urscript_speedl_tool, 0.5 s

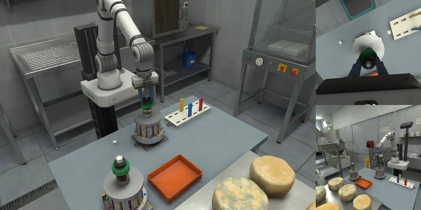R -72 535 885, 0 100 1, 94 0 34, 38. Base. Camera 777, -2 54 84, 100 4 0

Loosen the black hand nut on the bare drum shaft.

speedl(in_tool([0.000, 0.000, -0.001, 0.00, 0.00, 1.71]), a=5)
rq_move(133)
set_base([0.000, 0.000, 0.000])
